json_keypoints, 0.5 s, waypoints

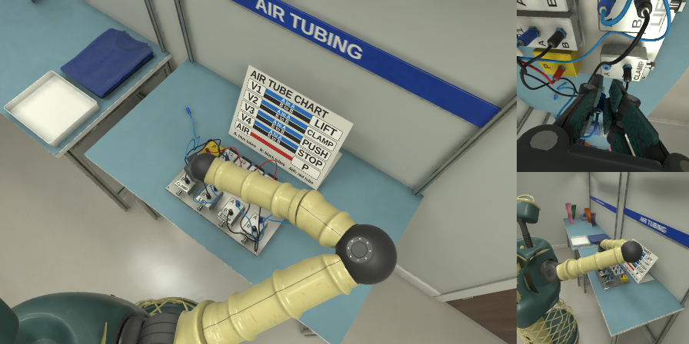R 611 -229 141, 42 32 -85, -61 79 0, 12. Base. Camera 90 -446 1191, 43 0 -90, -1 -100 0
{"arm": {"points": [560.8, -267.5, 243.0, 620.9, -241.7, 141.1, 601.1, -216.1, 141.0]}, "base": [0.0, 0.0, 0.000]}

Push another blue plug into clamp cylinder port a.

{"arm": {"points": [559.9, -267.5, 209.6, 616.3, -236.8, 107.7, 604.1, -221.0, 107.6]}, "base": [0.1, 0.0, 0.000]}
